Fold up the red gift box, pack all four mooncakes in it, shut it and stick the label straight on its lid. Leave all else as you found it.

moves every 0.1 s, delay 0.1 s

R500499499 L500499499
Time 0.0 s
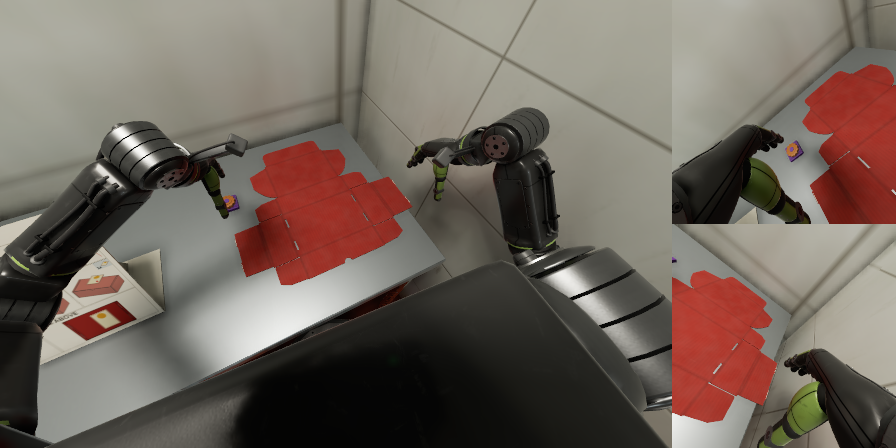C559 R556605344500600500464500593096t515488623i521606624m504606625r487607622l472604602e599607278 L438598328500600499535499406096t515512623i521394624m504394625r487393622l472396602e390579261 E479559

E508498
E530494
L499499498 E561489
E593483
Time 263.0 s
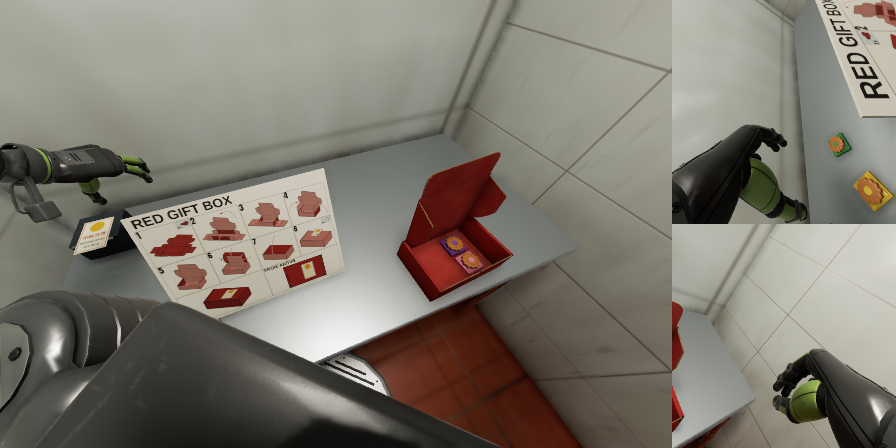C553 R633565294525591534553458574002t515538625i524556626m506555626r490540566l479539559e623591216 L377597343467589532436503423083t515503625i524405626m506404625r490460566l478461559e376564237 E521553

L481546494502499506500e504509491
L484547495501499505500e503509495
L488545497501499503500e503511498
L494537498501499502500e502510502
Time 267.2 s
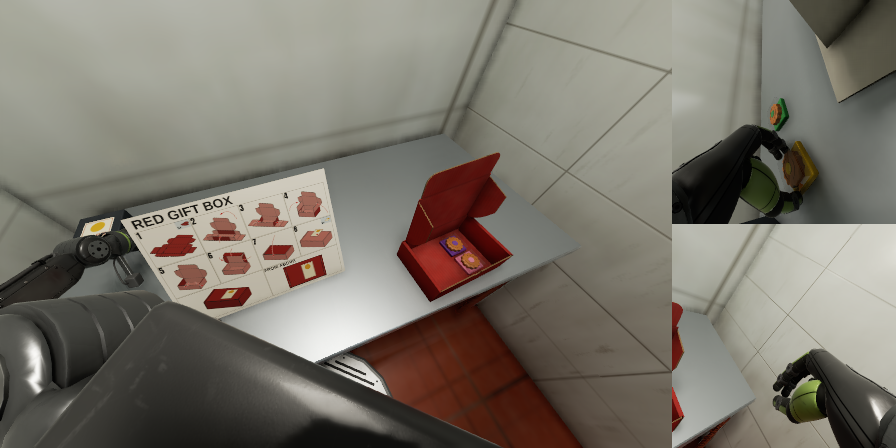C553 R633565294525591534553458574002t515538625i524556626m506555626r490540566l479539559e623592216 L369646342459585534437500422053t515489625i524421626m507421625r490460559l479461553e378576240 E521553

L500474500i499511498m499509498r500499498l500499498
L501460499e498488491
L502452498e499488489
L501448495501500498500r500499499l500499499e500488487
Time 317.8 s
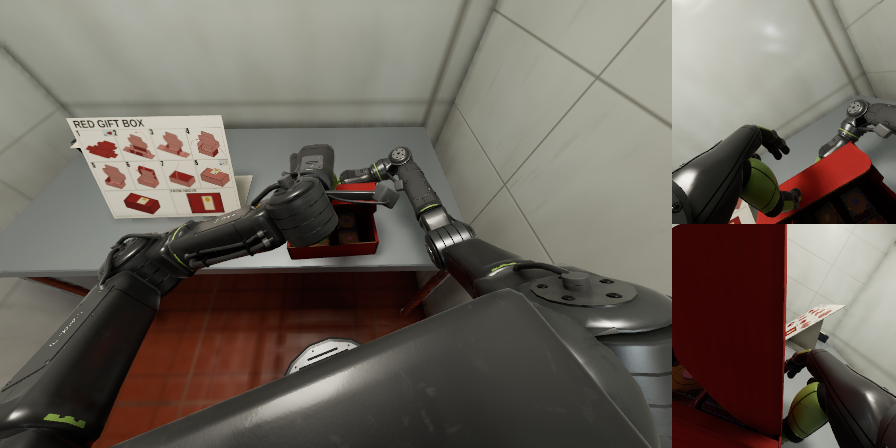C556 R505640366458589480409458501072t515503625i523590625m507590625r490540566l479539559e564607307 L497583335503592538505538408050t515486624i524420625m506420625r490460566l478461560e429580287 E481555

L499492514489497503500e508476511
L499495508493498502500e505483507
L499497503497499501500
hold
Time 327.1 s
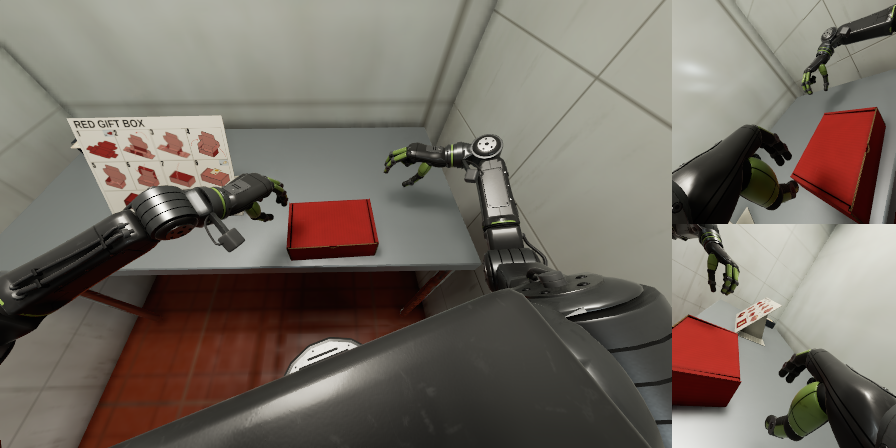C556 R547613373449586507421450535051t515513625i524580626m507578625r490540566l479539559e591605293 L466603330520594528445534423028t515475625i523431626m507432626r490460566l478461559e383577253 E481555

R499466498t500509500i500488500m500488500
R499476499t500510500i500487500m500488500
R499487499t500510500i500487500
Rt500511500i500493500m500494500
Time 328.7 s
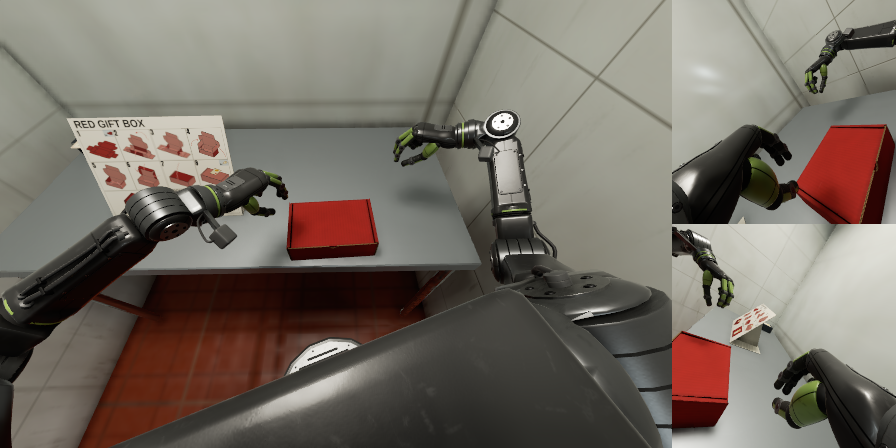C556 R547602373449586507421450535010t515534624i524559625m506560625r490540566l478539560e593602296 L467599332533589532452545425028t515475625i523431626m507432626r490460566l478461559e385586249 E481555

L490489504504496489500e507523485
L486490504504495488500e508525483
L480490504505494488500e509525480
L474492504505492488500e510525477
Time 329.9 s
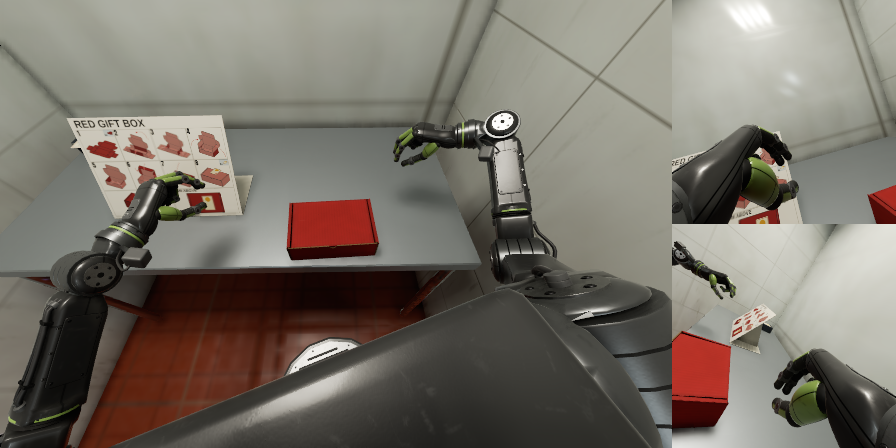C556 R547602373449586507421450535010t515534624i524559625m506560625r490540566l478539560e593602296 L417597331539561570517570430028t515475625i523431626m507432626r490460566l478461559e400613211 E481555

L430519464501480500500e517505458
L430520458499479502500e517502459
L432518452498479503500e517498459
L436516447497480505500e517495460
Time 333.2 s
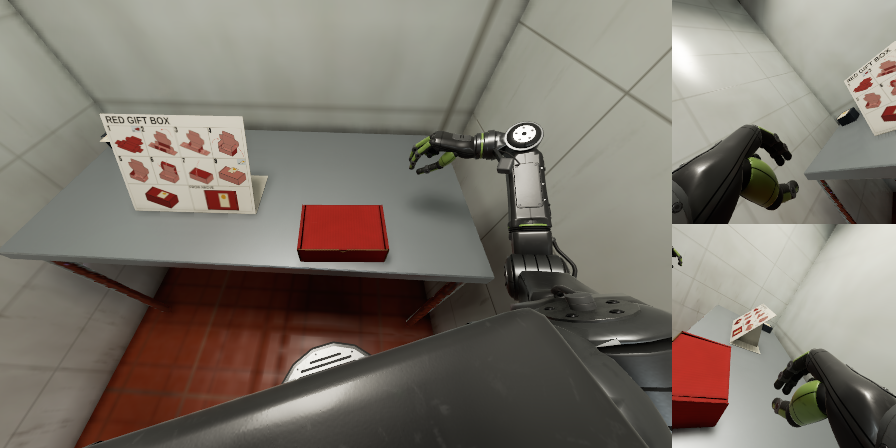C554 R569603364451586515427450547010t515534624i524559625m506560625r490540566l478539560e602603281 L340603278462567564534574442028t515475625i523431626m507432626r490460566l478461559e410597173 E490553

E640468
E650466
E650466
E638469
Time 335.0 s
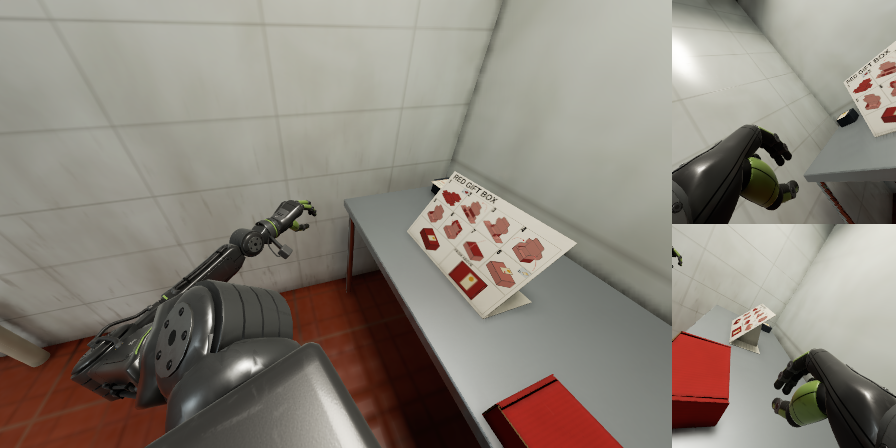C538 R651609219494586551514450585010t515534624i524559625m506560625r490540566l478539560e588609157 L481608394543567561461574446028t515475625i523431626m507432626r490460566l478461559e412603289 E556538

B509530477
B512536472
B514542468
B515547464
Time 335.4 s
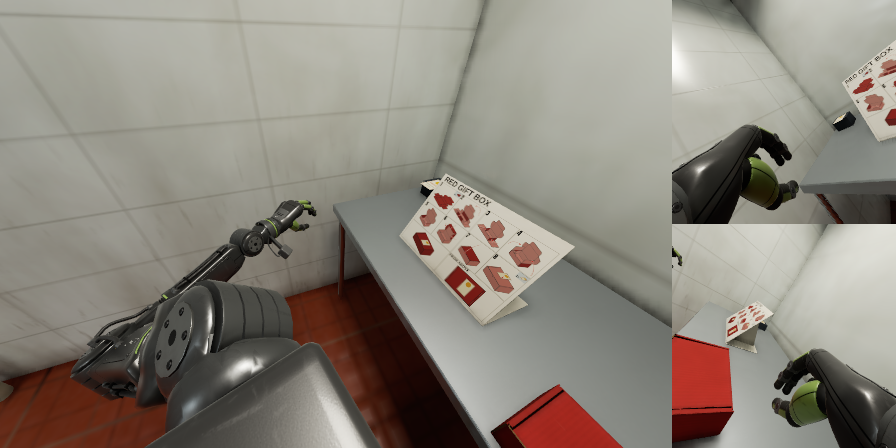C538 R651608219494586551514450585010t515534624i524559625m506560625r490540566l478539560e589609156 L481609394543567561461574445028t515475625i523431626m507432626r490460566l478461559e412603289 E556538

B517551460
B519555457
B520559455
B521561453
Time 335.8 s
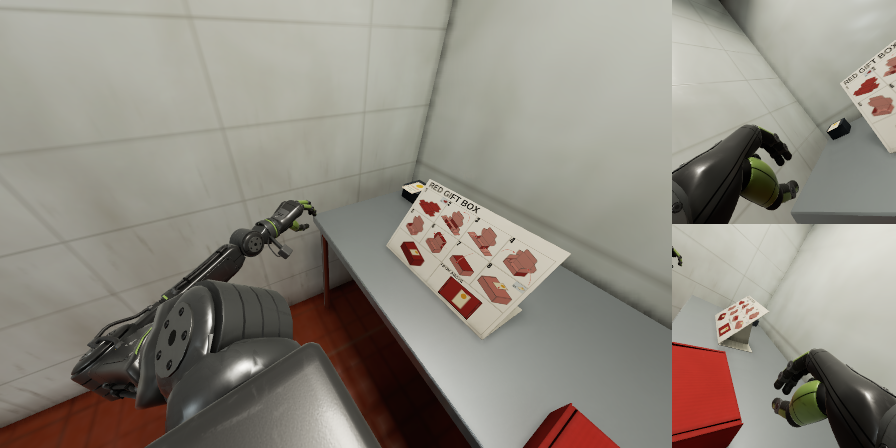C538 R651608219495586551514450585010t515534624i524559625m506560625r490540566l478539560e589609156 L481609394543567561461574446028t515475625i523431626m507432626r490460566l478461559e412603288 E556538

B522563451
B522565450
B522565450
B522564450
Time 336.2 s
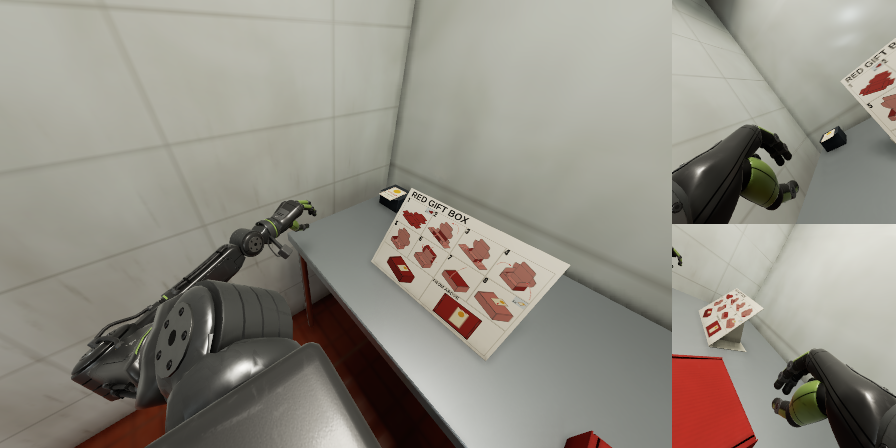C539 R652608219495586551514450585010t515534624i524559625m506560625r490540566l478539560e589609155 L481609394543567560461574445028t515475625i523431626m507432626r490460566l478461559e413603288 E556538

B522563451
B521561452
B520558455
B519555457
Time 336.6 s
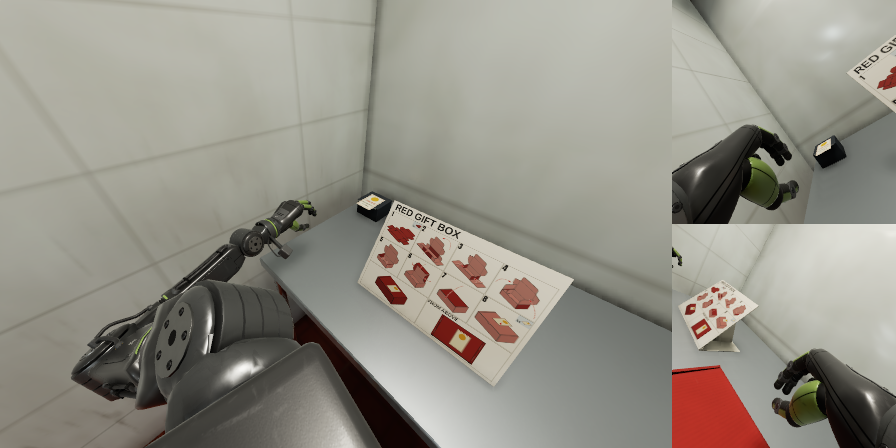C539 R652608219495586551514450586010t515534624i524559625m506560625r490540566l478539560e589609155 L481609394543567560461574445028t515475625i523431626m507432626r490460566l478461559e413603287 E556538

B517551461
B515546464
B513541469
B511535473
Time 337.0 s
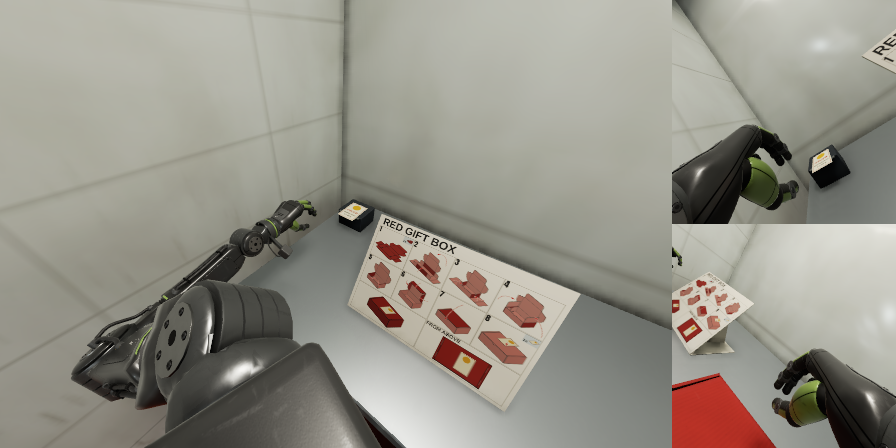C539 R652608218495586551514450586010t515534624i524559625m506560625r490540566l478539560e589609154 L481609393543567560461574445028t515475625i523431626m507432626r490460566l478461559e413603287 E556538

B509529478
B507522483
B505515488
B503508493
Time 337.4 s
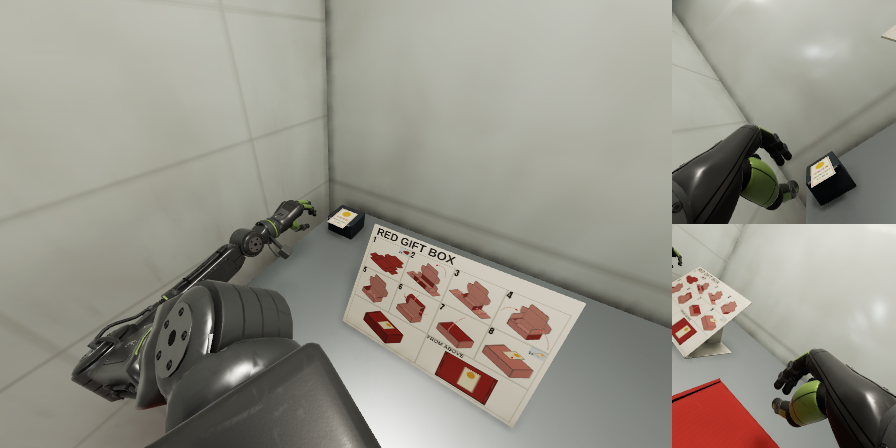C539 R652608218495586551514450586010t515534624i524559625m506560625r490540566l478539560e589608154 L481609393543567560461574445028t515475625i523431626m507432626r490460566l478461559e413603287 E556538

hold
hold
hold
hold
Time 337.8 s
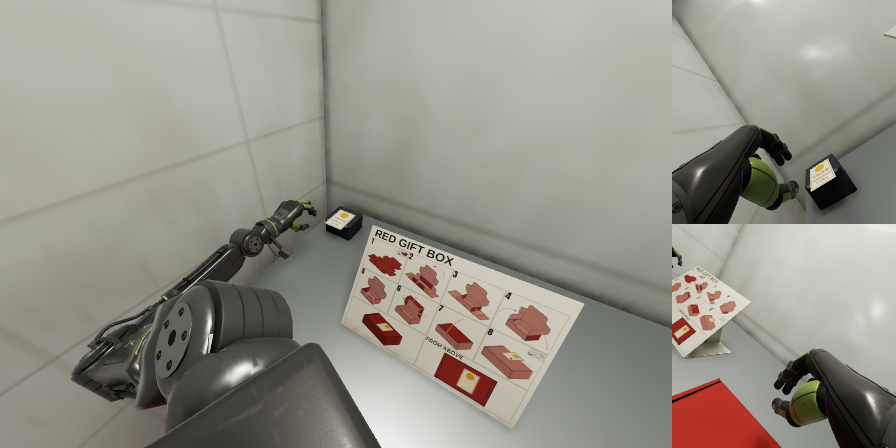C539 R651608219494586551514450585010t515534624i524559625m506560625r490540566l478539560e589609156 L481609394543567561461574445028t515475625i523431626m507432626r490460566l478461559e412603288 E556538

hold
L507513511502500498500t500503500i500497500m500496500
L515526520505500497500
L516531524506499497500
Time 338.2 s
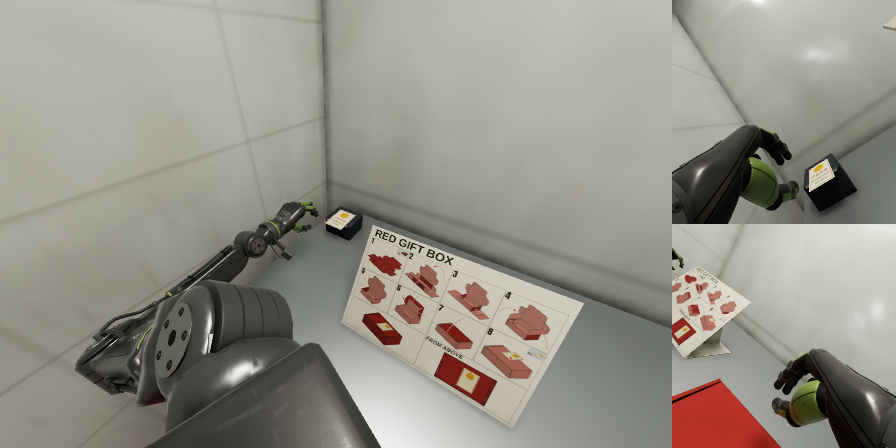C539 R651608219494586551514450586010t515534624i524559625m506560625r490540566l478539560e589609155 L484615398545564563463577448033t515477625i523429626m507429626r490460566l478461559e412600294 E556538

L514530523505499497500
L512523517504499497500
L509515511503500498500
L504507505502500499500
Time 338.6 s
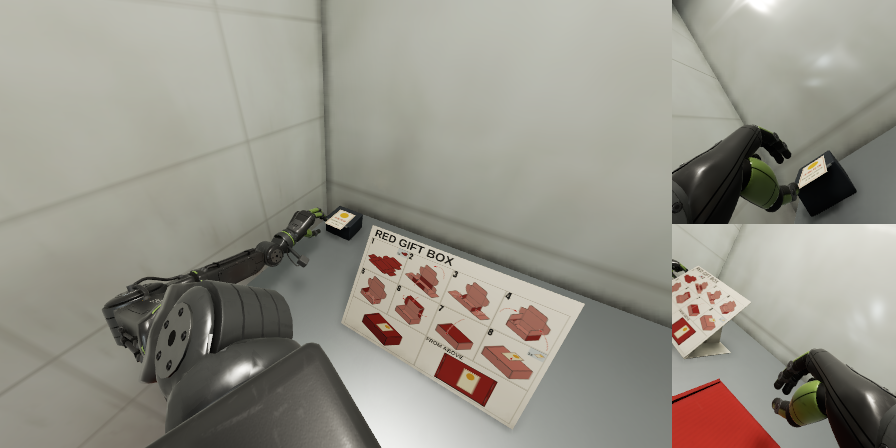C539 R651608219494586551514450586010t515534624i524559625m506560625r490540566l478539560e589609155 L489625406547558567467581453035t515478625i523429626m507428626r490460566l478461559e414596307 E556538

hold
hold
hold
hold
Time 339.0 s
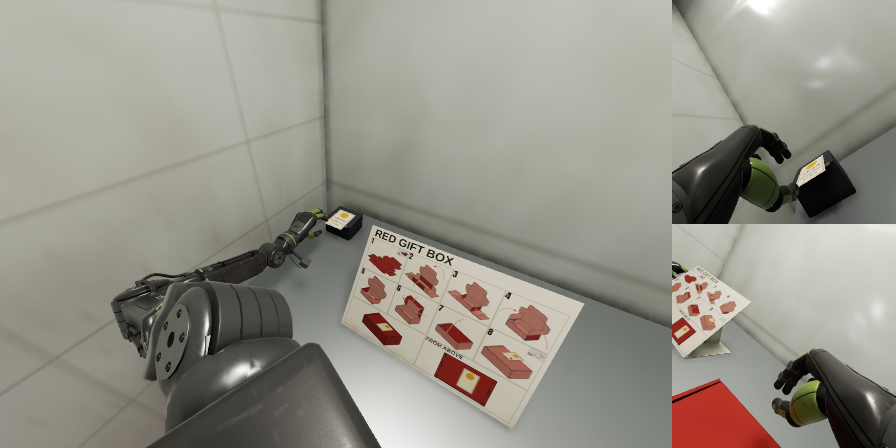C539 R651608219494586551514450586010t515534624i524559625m506560625r490540566l478539560e589609155 L490626407547557567467582453035t515478625i523429626m507428626r490460566l478461559e414596307 E556538

L504513506504500497500t500493500i500506500m500506500
L508525511508500494500
L510525514508501495500i500505500m500506500
L510519515505501496500t501494499i500503499m499503499r500500499
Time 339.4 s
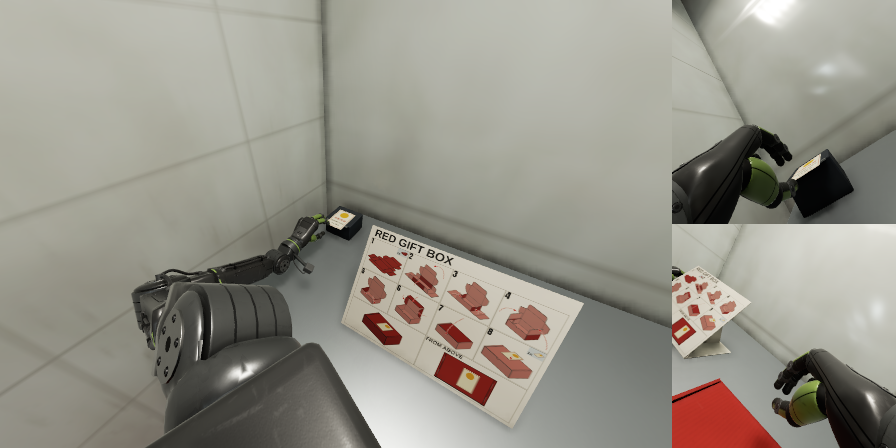C539 R651608219494586551514450586010t515534624i524559625m506560625r490540566l478539560e589609155 L492634411550548572472588461022t515472625i523434626m507434626r490460566l478461559e421599314 E556538

L511512515503500498500t500499500i500501500m500501500r499500500
L512505515
L510502513
L508501511t500501500
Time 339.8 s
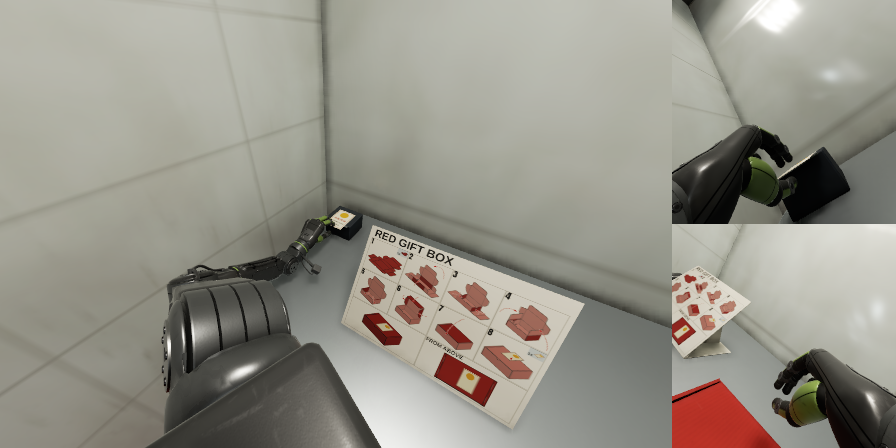C539 R651608219494586551514450586010t515534624i524559625m506560625r490540566l478539560e588609155 L497637418551545573474589463020t515470625i523435626m507435626r490460566l478461559e429603320 E556538

L506500508
L504500505
hold
hold
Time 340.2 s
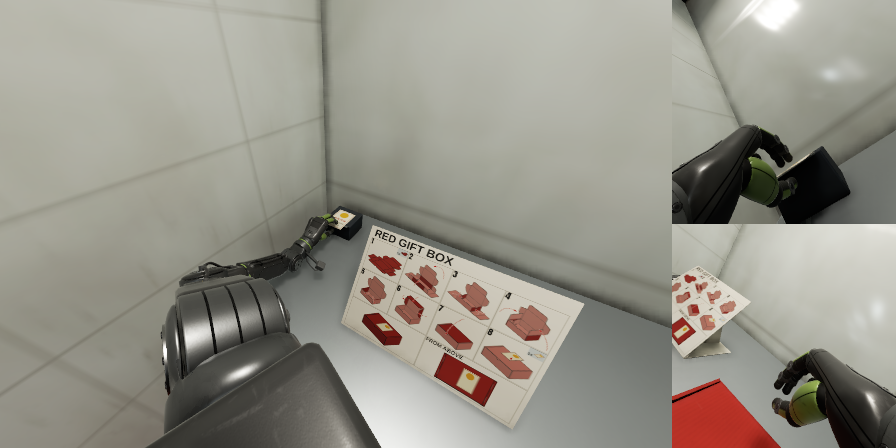C539 R651608219494586551514450586010t515534624i524559625m506560625r490540566l478539560e588609155 L499638421551545573474589463021t515471624i523435626m507435626r490460566l478461559e432604322 E556538

hold
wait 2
L499498499
hold
hold
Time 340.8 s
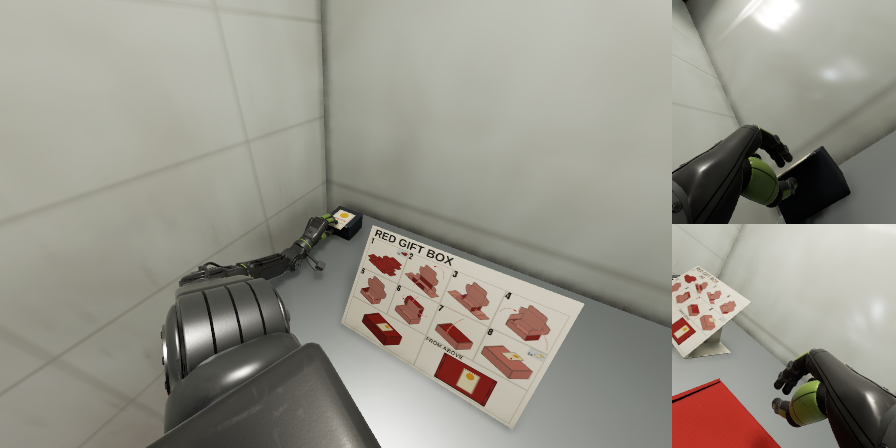C539 R651608219494586551514450586010t515534624i524559625m506560625r490540566l478539560e588609155 L499638421551545573474589463021t515471624i523435626m507435626r490460566l478461559e431604322 E556538

hold
Lt500495500i500506500m500506500
hold
Lt500495500i500506500m500506500
Lt500495500i500506500m500506500
Lt500495500i500506500m500506500
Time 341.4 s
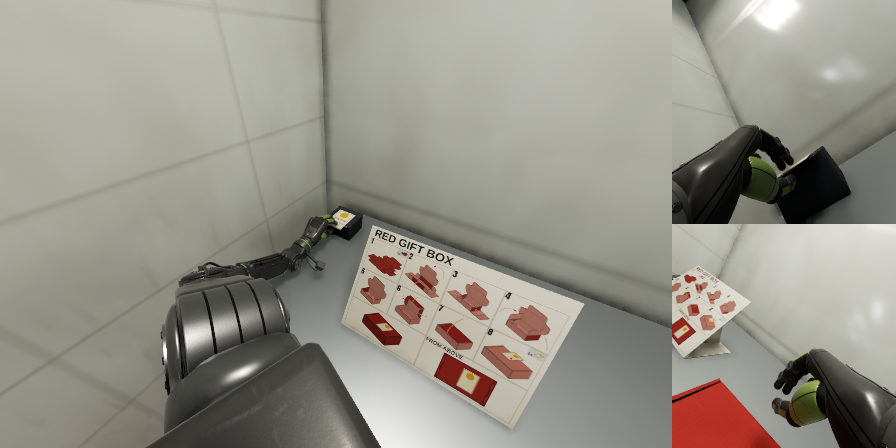C539 R651608219494586551514450586010t515534624i524559625m506560625r490540566l478539560e588609155 L499638421551545573474589463009t515466625i523442626m507442626r490460566l478461559e431604322 E556538

Lt500495500i500507500m500506500
Lt500495500i500504499m499502499
Lt500495500i500501499
Lt500495498i499505498m499504498r501500499
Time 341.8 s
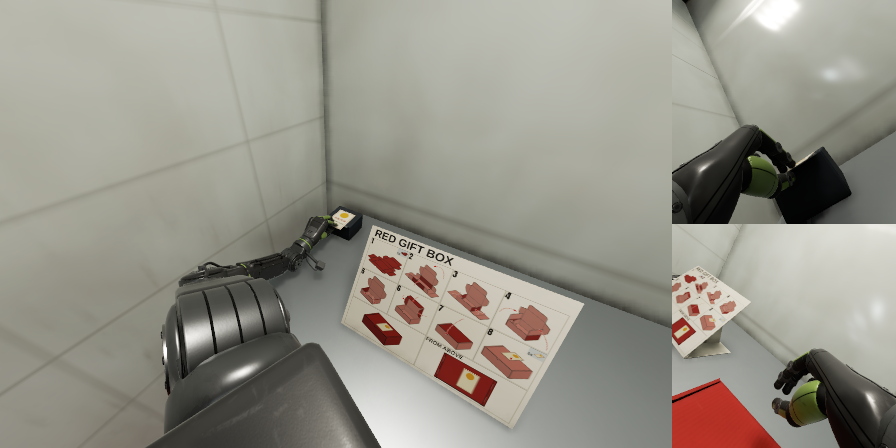C539 R651608219494586551514450586010t515534624i524559625m506560625r490540566l478539560e589609155 L499637421551545573474589463001t515462625i524447626m506446626r490460566l478461559e431603322 E556538

Lt501492496i499505498m500505498r501500497l501500497
hold
Lt501491497m500503499r500500497
Li499502499r500500497l501499498
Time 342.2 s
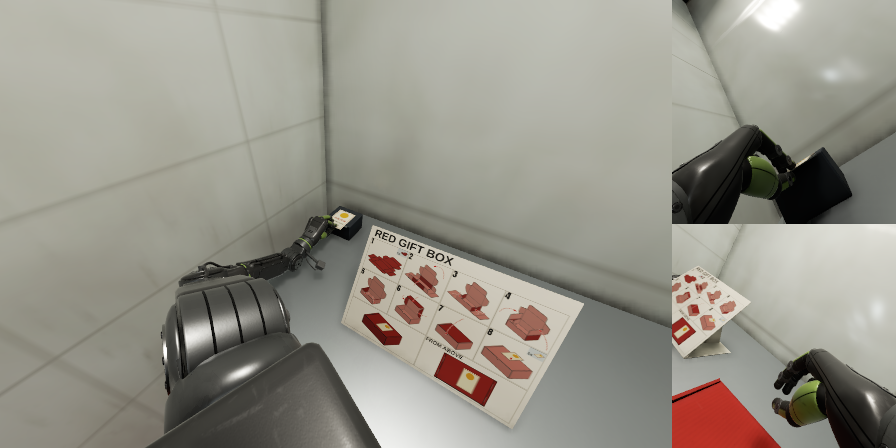C539 R651608219494586551514450586010t515534624i524559625m506560625r490540566l478539560e588609155 L499637421551545573474589463000t515462624i524449626m506448625r491460563l479461557e431603322 E556538

Ll500499498
Lr500500497l500500498
L499497498l500500498
L498490498
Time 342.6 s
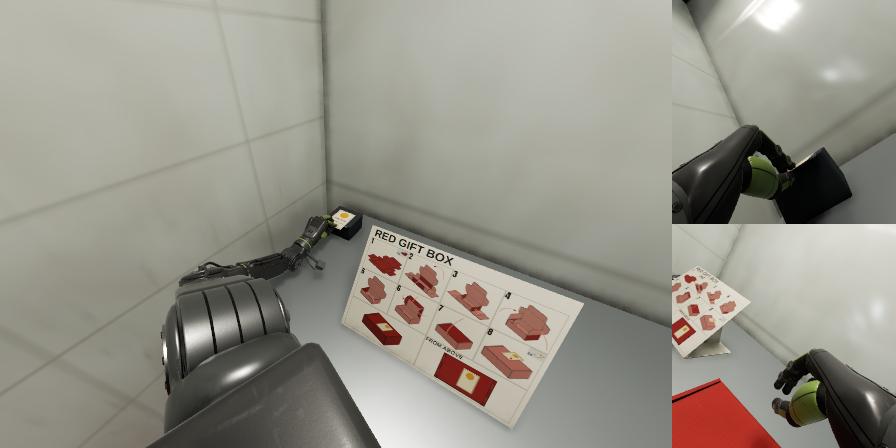C539 R651608219494586551514450586010t515534624i524559625m506560625r490540566l478539560e588609155 L499637421551545573474589463000t515462625i523449626m506448625r491460560l479460554e431603322 E556538

L496481495i500502499r499499499l500499498
L493473492e481486494
L492465489
L492458489t501493498r500499499l500499500
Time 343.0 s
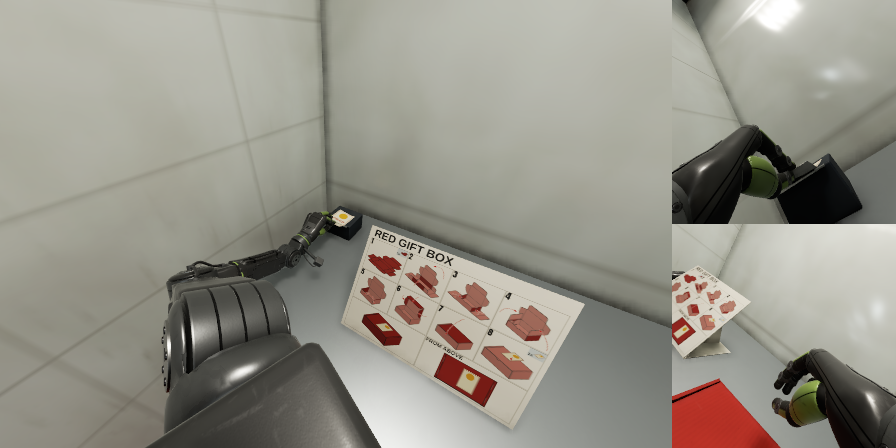C539 R651608219494586551514450586010t515534624i524559625m506560625r490540566l478539560e588609155 L497628418551546573474589463000t515461624i523451625m506448625r490459559l479459552e424598319 E556538

L490455487
L487454483
L487459481
L489469484
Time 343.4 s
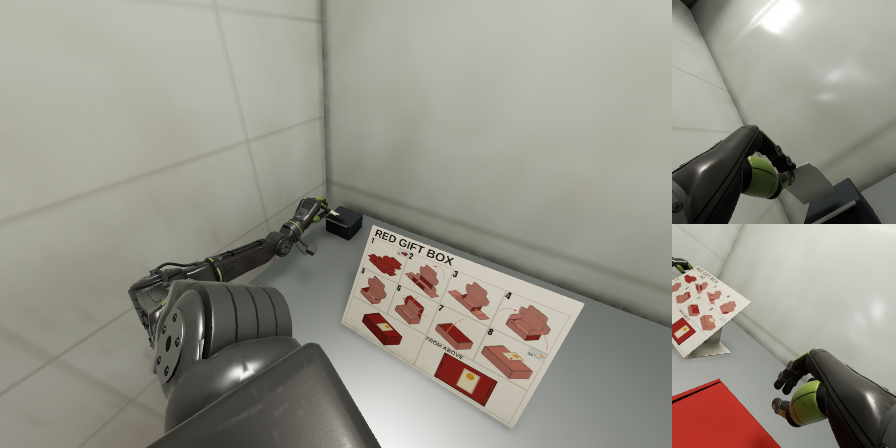C539 R651608219494586551514450586010t515534624i524559625m506560625r490540566l478539560e589608155 L493609412551546573473589463000t515461624i523451625m506448625r490459558l478459552e415595309 E556538

L493481490i500499500m500504498r500499499
L497492496
hold
hold
